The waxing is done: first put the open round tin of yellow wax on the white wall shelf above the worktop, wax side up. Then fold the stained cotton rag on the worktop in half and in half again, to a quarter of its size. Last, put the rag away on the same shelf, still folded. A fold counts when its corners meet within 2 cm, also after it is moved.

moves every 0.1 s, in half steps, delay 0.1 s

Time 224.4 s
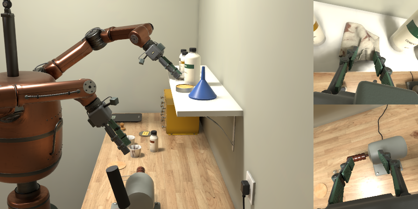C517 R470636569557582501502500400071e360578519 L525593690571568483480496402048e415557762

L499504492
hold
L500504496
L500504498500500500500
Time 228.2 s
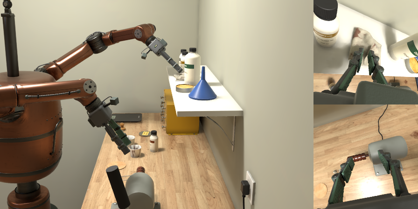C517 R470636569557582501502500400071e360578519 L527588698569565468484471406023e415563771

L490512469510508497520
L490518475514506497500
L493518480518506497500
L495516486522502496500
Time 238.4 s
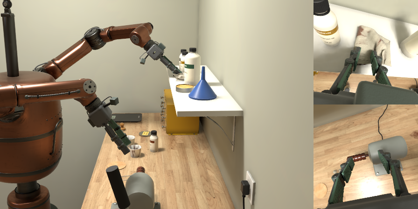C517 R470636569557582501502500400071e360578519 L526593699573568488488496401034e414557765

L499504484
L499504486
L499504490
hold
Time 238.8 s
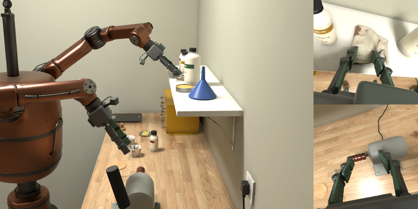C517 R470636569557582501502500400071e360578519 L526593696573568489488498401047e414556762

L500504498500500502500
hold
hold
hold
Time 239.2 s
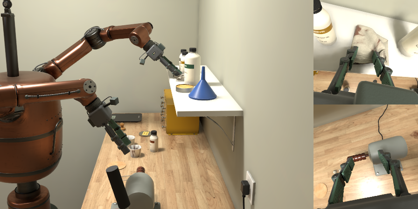C517 R470636569557582501502500400071e360578519 L526593696573568490488498401047e414556762

L500504494500500500510
L499504488500500500520
L499506484
L499506482
hold
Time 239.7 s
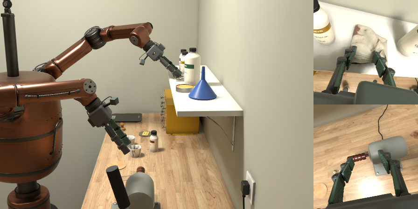C517 R470636569557582501502500400071e360578519 L526593695573568490488498401063e415556761

hold
L500504498500500502500
hold
hold
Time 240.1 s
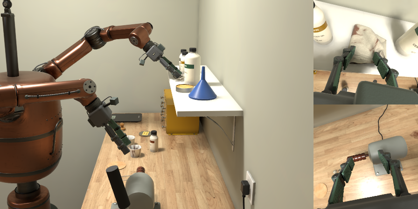C517 R470636569557582501502500400071e360578519 L526593694573568490488498401065e415555760

hold
L500504496498500500506
L502504494496500500513
L501504490
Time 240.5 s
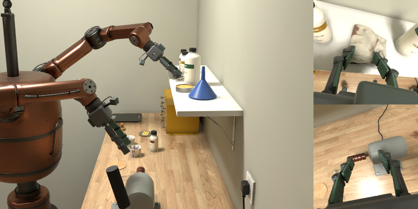C517 R470636569557582501502500400071e360578519 L526593693573568490488498401068e415555760

L501504490498500502515
L501504490
L501504492
hold
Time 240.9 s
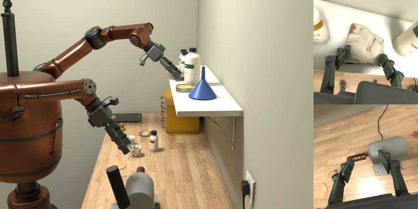C517 R470636569557582501502500400071e360578519 L526594692572568489488497401088e416556759

hold
hold
hold
L502504494500500500508
L503506490498500500516
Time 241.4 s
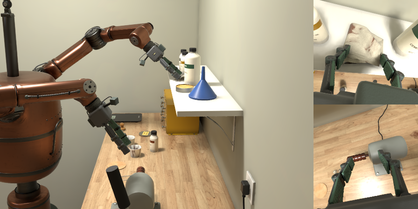C517 R470636569557582501502500400071e360578519 L526594691572568489488497401089e416556758

L503506488
L503504490494500500512
L504496494484500501500
L502490500476500504500
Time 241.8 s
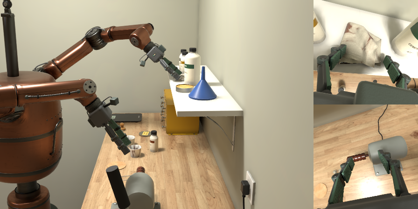C517 R470637569557582501502500400071e360578519 L527594689572568489488496401108e417556758

L502490502478500504500
hold
hold
hold
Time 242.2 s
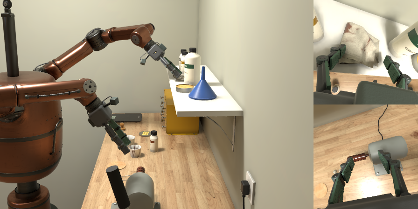C517 R470636569557582501502500400071e360578519 L527593689571568482488486402108e417558760

L498486498498500500496
L496472498498500498486
L489466493499500492500
L483474485503500484481
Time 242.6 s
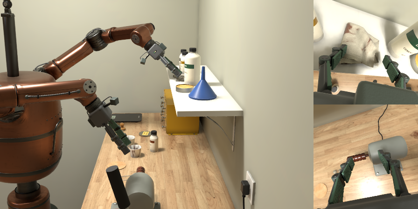C517 R470636569557582501502500400071e360578519 L527591689572567481488485402096e416557760

L474486480508498475500e470462504
L472498476510498471477e468458500
L470504474512498469500
L470508472510498467481
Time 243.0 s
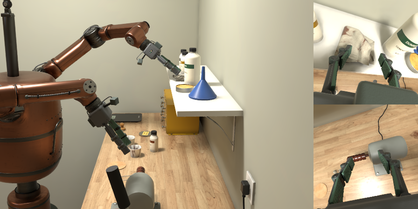C517 R470636569557582501502500400071e360578519 L524588686579559484488490401075e413553761

L470508472510498467500
L470506472510498469500
L478502480
hold
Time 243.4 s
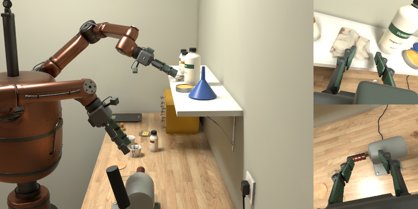C517 R470636569557582501502500400071e360578519 L519590682589545488487498401056e409547759

hold
L500500502500500498500
hold
hold
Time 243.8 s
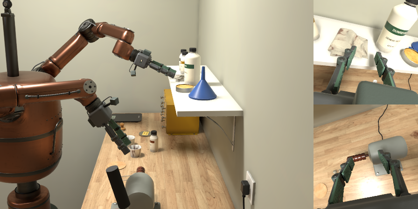C517 R470636569557582501502500400071e360578519 L518590680591541489488500401056e408546758

L498500500
hold
L498500500500492500500
L498500496500478500500
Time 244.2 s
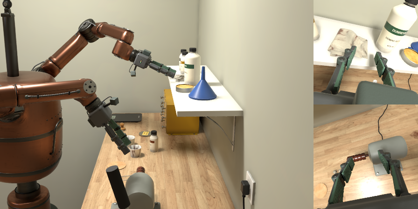C517 R470636569557582501502500400071e360578519 L518590680591540489488500401056e408546757

L495500492502466500500
L495498488502458498500
L495498488502456498500
L495500490500454496500
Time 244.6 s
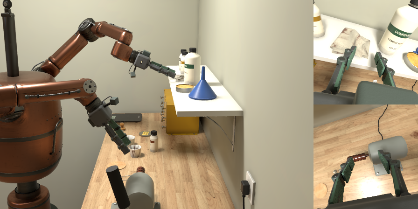C517 R470636569557582501502500400071e360578519 L517590679591540505505500400056e411543745

L493500492500454496500
L493500490500456496500
L493500488502456498500
L493500488502456498500
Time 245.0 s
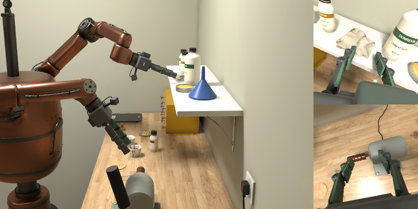C517 R470636569557582501502500400071e360578519 L516590678588538528530500405056e413543728

L493500492502462498500
hold
hold
hold
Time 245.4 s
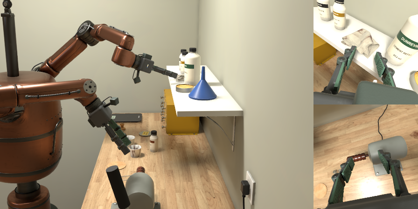C517 R470637569557582501502500400071e360578519 L516590676581538545548500412056e415546717

hold
hold
L505494508496514506496
L507488518495528512491
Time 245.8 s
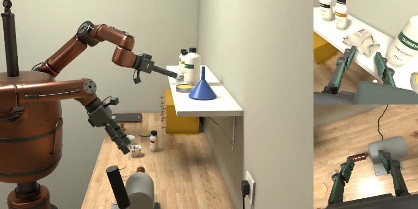C517 R470636569557582501502500400071e360578519 L516590676581537545548500412056e415546718

L510482527493538519500
L508482533494542521492
L510486529492544523500e487498615
L512488525494544523496
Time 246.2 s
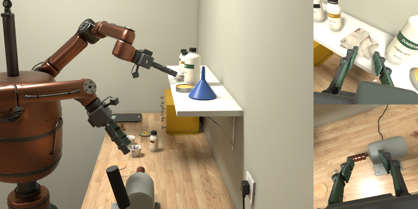C517 R470636569557582501502500400071e360578519 L517588680584545530533501405044e414544731

L514492523496544522500
L512496527498544524496
L514500529498544524500
L516502529500542526496
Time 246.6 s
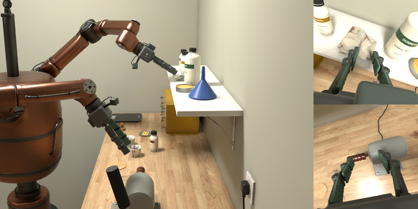C517 R470636569557582501502500400071e360578519 L519587684581558505505501400036e413548751

L516506525500542524500
L516506523502540524500
L511504517499530516500
hold
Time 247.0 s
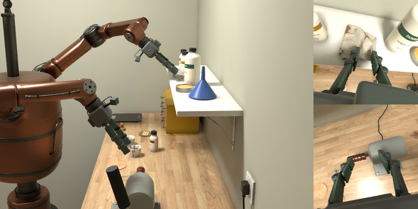C517 R470636569557582501502500400071e360578519 L522587688571569488482501402032e416555759

L500500504
hold
hold
hold
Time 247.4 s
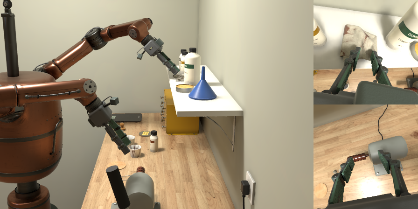C517 R470636569557582501502500400071e360578519 L522588689569571484478500403032e416556760

L500510502
L500518500
L500526498
L502528498500500500492
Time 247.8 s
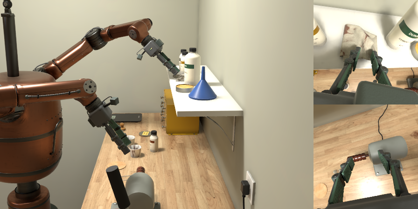C517 R470636569557582501502500400071e360578519 L522589689569571484478500403032e416557760

L502520502
L502510506500500500485
L501502510
L501500510500500500491
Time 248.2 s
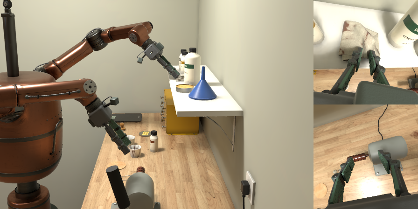C517 R470636569557582501502500400071e360578519 L523592689569571484478500403016e416558761

L501502510
L503502510500500500494
L503502510
L503500508
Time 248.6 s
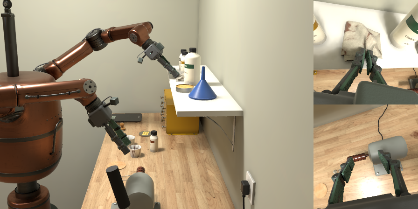C517 R470636569557582501502500400071e360578519 L523593690569571484478500403007e416558762

L502500506
hold
hold
hold
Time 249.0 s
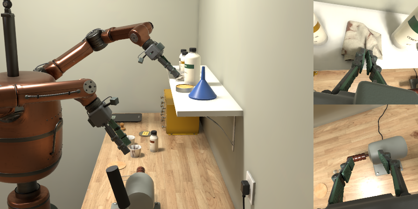C517 R470636569557582501502500400071e360578519 L523593691569571484478500403006e416559762

L496484506
L495470512
L495458516
L495458516
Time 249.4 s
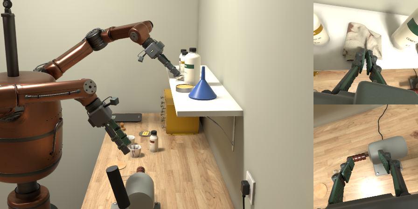C517 R470636569557582501502500400071e360578519 L523589693569571484478500402006e416558763

L497470512
hold
L498492502
hold
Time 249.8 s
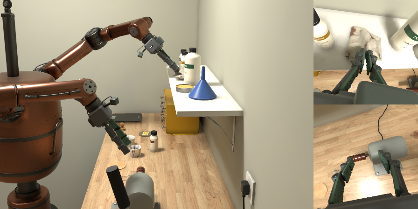C517 R470636569557582501502500400071e360578519 L523586694569571484478500403006e415557763

hold
hold
hold
R505478518500500498496 L501494510
R513454537500500498492 L499490518
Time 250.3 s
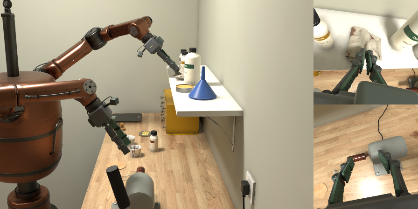C517 R470636569557582501502500400071e360578520 L523585694569571484478500403006e415557763

R521424563500500496500 L500484524
R526406578500500494492 L500484528500498500500
R529396588500500494500 L500484528
R531390590500500494494 L498484526
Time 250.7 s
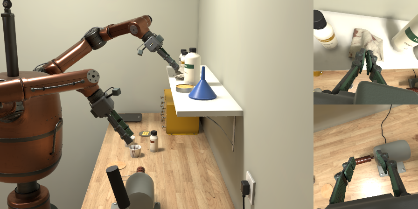C517 R473625579559580501502500400059e368573523 L523583698569571484478500402006e414557765

R533390592500500494500e572448547 L498484526
R533392596499500492494e570444553 L498486528500498500500
R536398602499500492500e569442559 L500490532
R536404606499500492500e569444565 L500492532
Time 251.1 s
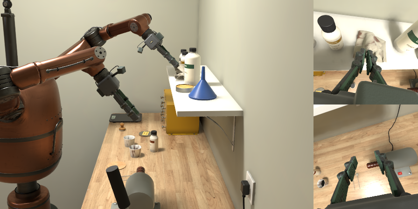C517 R479607593562578501502500400049e380565531 L523581702569571485479500402006e412556767

R540412609501498492500e572446573 L500494530500498500500
R542420613501496492496e570448577 L500496530
R545428619501494492500 L498498530
R545436623499494492497 L498500532500498500500
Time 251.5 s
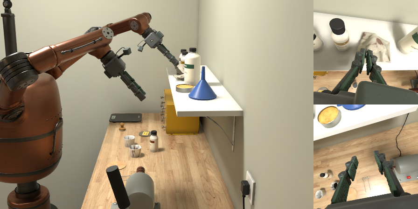C517 R485593611565576502503500400045e392556543 L523580707569571486480500402006e411557769

R545440625499494492500 L498500530
R548442627499494492500 L500500528
R550446627501494492500e558466604 L499500520
R552452627501494492496e552468608
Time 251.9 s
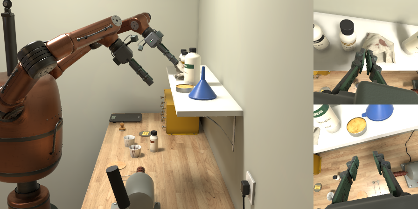C517 R493583632567574504506500400043e403550560 L523580712569571486481500402006e410557772

R556464628501496492500
R562478628
R568498627502498494500
R571514623
